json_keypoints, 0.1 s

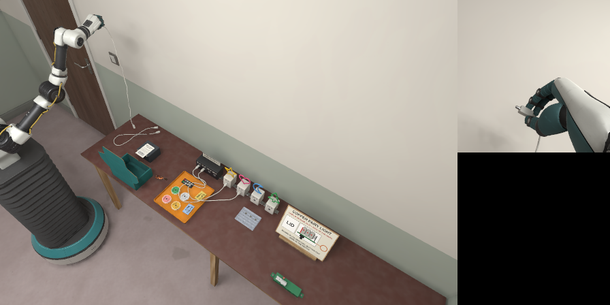R 701 -192 867, 75 33 -58, 60 2 80, 6, tips 15 36 125, 24 58 126, 6 55 125, -10 43 56, -22 42 51. Base. Camera -165 -1634 1617, 55 35 -76, 58 -81 4
{"arm": {"points": [610.8, -231.6, 935.9, 693.0, -192.4, 856.7, 708.4, -191.9, 877.1], "thumb": [15.1, 36.1, 124.7], "index": [23.6, 57.9, 125.6], "middle": [5.7, 55.4, 124.6], "ring": [-10.0, 43.1, 55.7], "little": [-21.9, 41.6, 50.9]}, "base": [0.0, 0.0, 0.000]}

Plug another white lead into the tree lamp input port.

{"arm": {"points": [610.7, -231.4, 936.2, 694.6, -192.2, 859.2, 706.7, -191.8, 875.1], "thumb": [18.5, 63.7, 112.5], "index": [21.0, 44.1, 120.0], "middle": [5.2, 44.5, 119.1], "ring": [-10.1, 43.4, 55.6], "little": [-21.2, 40.8, 51.6]}, "base": [0.0, -0.1, 0.000]}
